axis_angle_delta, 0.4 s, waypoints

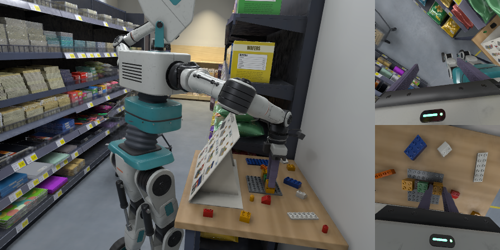R 245 -527 48, 0 -1 -100, -74 -68 0, 31. L 269 280 409, 0 0 -100, 0 -100 0, 128. Base. Camera -581 -958 520, 63 72 -29, 76 -65 5

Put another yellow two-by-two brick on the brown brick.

right position: -0.1 0.0 -0.8; rotation: 0.79 0.61 0.07 0.3; gripper: 2.1
left position: 0.0 -0.1 0.0; rotation: 0.68 0.73 0.09 0.1
base: 0.0 0.0 0.0
